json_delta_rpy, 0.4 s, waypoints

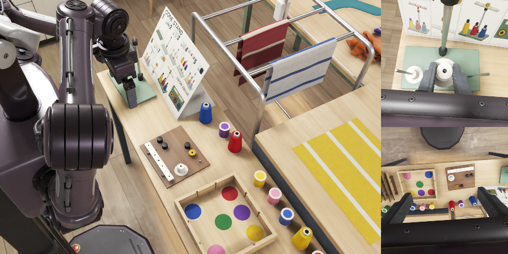R 282 6 620, 0 0 -100, 0 100 0, 110. L 433 560 168, 59 0 -81, 0 -100 0, 26. Base. Camera 126 -639 1327, 28 52 -81, 88 -48 0

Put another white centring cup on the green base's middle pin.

{"right": {"position": {"x": -0.2, "y": -0.2, "z": 0.0}}, "left": {"position": {"x": 0.8, "y": 0.0, "z": -70.3}, "grip": 0.18}}
